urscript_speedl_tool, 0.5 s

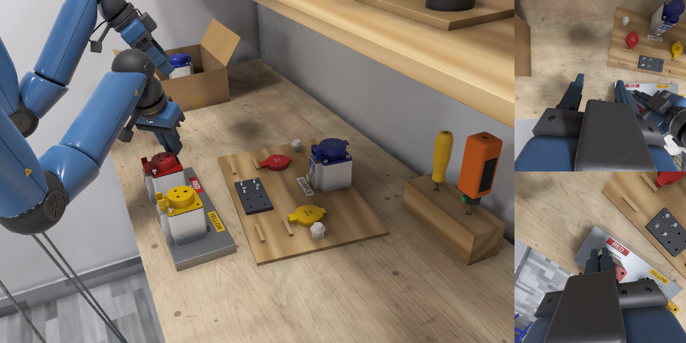R -223 497 907, 13 94 32, 92 0 -39, 8. L -241 357 1052, 51 85 13, 25 0 -97, 58. Base. Camera 614, -4 54 84, 100 7 0

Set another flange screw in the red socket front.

speedl(in_tool([-0.001, 0.000, 0.001, -0.01, 0.01, 0.00]), a=5) # right
rq_move(193) # right
speedl(in_tool([0.000, 0.000, 0.001, 0.00, 0.00, 0.00]), a=5) # left
rq_move(208) # left
set_base([0.000, 0.000, 0.000])
